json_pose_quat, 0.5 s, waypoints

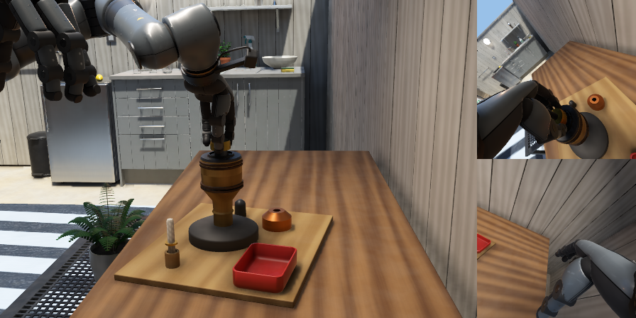R 507 10 351, 0 0 -100, 100 0 0, 96, tips 17 -13 122, 29 106 123, 6 107 125, -18 107 121. L 465 439 197, 1 -1 -100, 32 -95 1, 28, tips 17 -25 123, 25 -68 124, 6 -69 125, -14 -64 121. Base. Camera 915 -341 398, -46 85 -25, 89 46 -2
{"right": {"position": [0.507, 0.010, 0.351], "rotation": [0.000, 0.707, 0.707, 0.000], "gripper": 0.096, "thumb": [0.017, -0.013, 0.122], "index": [0.029, 0.106, 0.123], "middle": [0.006, 0.107, 0.125], "ring": [-0.018, 0.107, 0.121]}, "left": {"position": [0.465, 0.439, 0.197], "rotation": [0.004, 0.986, 0.165, 0.003], "gripper": 0.028, "thumb": [0.017, -0.025, 0.123], "index": [0.025, -0.068, 0.124], "middle": [0.006, -0.069, 0.125], "ring": [-0.014, -0.064, 0.121]}, "base": [0.000, 0.000, 0.000]}

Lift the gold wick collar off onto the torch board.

{"right": {"position": [0.506, 0.010, 0.352], "rotation": [0.001, 0.707, 0.707, 0.001]}, "left": {"position": [0.462, 0.440, 0.204], "rotation": [0.000, 0.938, 0.346, -0.002], "gripper": 0.013, "thumb": [0.019, -0.045, 0.117], "index": [0.025, -0.056, 0.121], "middle": [0.006, -0.062, 0.122]}, "base": [0.000, 0.000, 0.001]}
